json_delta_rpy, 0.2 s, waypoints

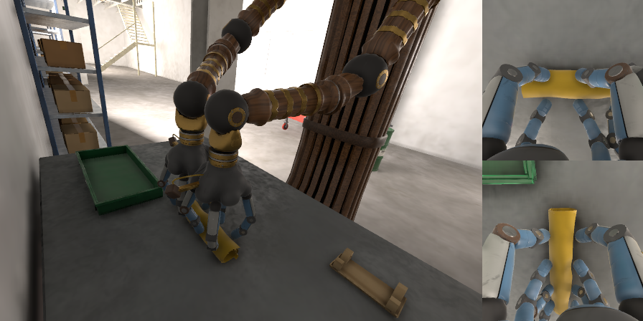R 700 10 834, 0 0 -100, -72 69 0, 64, tips 0 -42 179, 42 0 179, 0 42 179, -41 0 179. L 697 144 835, -1 0 -100, 72 -69 -1, 64, tips 0 42 179, 42 0 179, 1 -42 179, -41 0 179. Base. Camera 939 467 1199, -61 -68 -40, -77 63 11

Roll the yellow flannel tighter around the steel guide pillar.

{"right": {"position": {"x": -0.6, "y": 0.0, "z": -15.8}, "rotation": {"roll": 0.0, "pitch": -0.3, "yaw": 0.0}, "thumb": {"thumb_x": 0.0, "thumb_y": -0.1, "thumb_z": 0.0}, "index": {"index_x": 0.1, "index_y": 0.0, "index_z": -0.1}, "middle": {"middle_x": 0.0, "middle_y": 0.1, "middle_z": 0.0}, "ring": {"ring_x": 0.9, "ring_y": 0.0, "ring_z": 0.0}}, "left": {"position": {"x": -1.1, "y": -0.1, "z": -15.4}, "rotation": {"roll": 0.0, "pitch": -0.4, "yaw": -0.1}, "index": {"index_x": 0.0, "index_y": -0.1, "index_z": -0.1}, "middle": {"middle_x": 0.0, "middle_y": -0.1, "middle_z": 0.0}, "ring": {"ring_x": -0.1, "ring_y": 0.0, "ring_z": 0.0}}, "base": {"forward": 0.2, "left": -0.6, "turn_left": 0.0}}
